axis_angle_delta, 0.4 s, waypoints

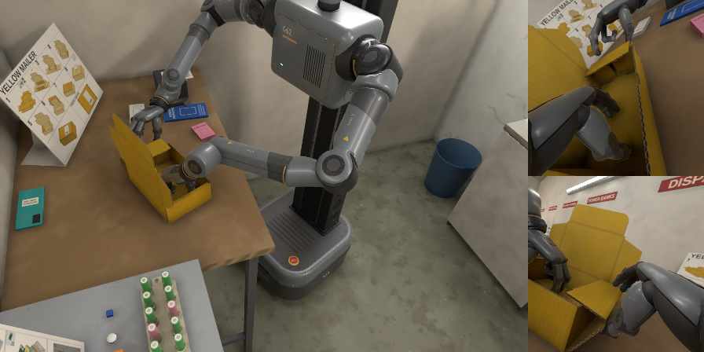R 529 -269 871, 49 46 -74, 81 9 58, 68, tips 17 5 123, 27 89 125, 6 89 124, -13 41 67. L 536 -75 818, 0 -1 -100, -43 90 -1, 61, tips 16 -6 123, 27 -84 125, 6 -84 124, -13 -40 65. Base. Camera 908 673 1743, -48 -49 -72, -75 66 5

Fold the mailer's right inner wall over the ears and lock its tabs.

right position: 0.0 2.4 0.8; rotation: -0.72 -0.50 0.49 8.0; gripper: 6.8; thumb: 0.1 0.0 0.0; index: 0.0 0.0 0.0; middle: 0.0 0.0 0.0; ring: 0.0 0.0 0.0
left position: 0.0 0.2 -1.3; rotation: -1.00 -0.06 0.04 0.6; gripper: 5.8; thumb: 0.0 -0.3 0.1; index: 0.0 0.1 0.0; middle: 0.0 0.0 0.1; ring: 0.0 0.0 -0.1
base: 0.0 0.0 0.0
